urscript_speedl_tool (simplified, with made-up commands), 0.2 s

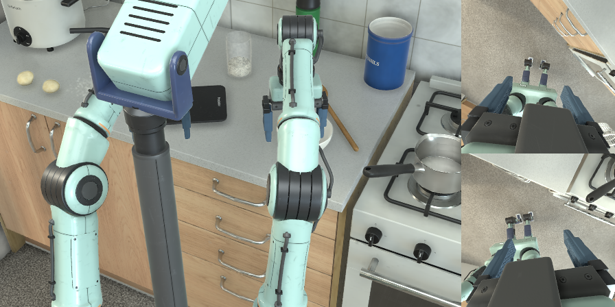R 95 811 1010, 0 100 0, 100 0 6, 94. L -176 814 1025, 0 100 0, 100 0 6, 94. Camera 1987, -3 65 76, 100 4 0

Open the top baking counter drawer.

right: speedl(in_tool([0.012, 0.009, 0.009, -0.01, 0.05, 0.00]), a=5)
right: rq_move(109)
left: speedl(in_tool([0.009, 0.006, 0.025, -0.09, -0.02, -0.04]), a=5)
left: rq_move(109)
